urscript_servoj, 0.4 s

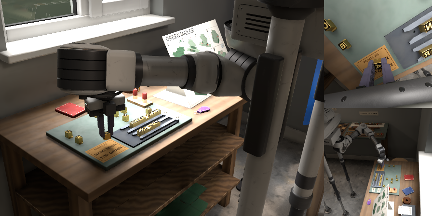R joints -69 99 105 120 90 73 -33, 651 82 66, 0 0 -100, -29 -96 0, 17. Torso joints 608. Base. Camera -117 678 618, 60 -67 -44, -73 -68 3
servoj([-1.2032, 1.7269, 1.8279, 2.0912, 1.5629, 1.2693, -0.5743])
rq_move(216)
set_torso([0.608])
set_base([0.000, 0.000, 0.0000])

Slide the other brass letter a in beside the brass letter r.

servoj([-1.1694, 1.7121, 1.8207, 2.1699, 1.5964, 1.2861, -1.5559])
rq_move(255)
set_torso([0.609])
